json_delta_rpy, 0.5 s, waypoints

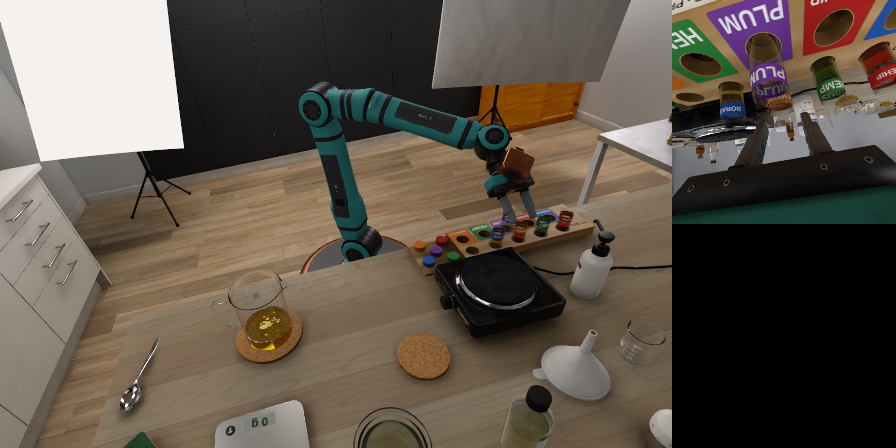R 544 303 1005, 79 -5 -62, 6 100 0, 46. Base. Camera 1166 -327 1603, -79 17 -59, 28 95 -12

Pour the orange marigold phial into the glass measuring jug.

{"arm": {"position": {"x": 1.9, "y": -0.6, "z": -38.0}, "rotation": {"roll": -0.1, "pitch": -0.1, "yaw": 0.0}}, "base": {"forward": 0.0, "left": 0.2, "turn_left": 0.0}}
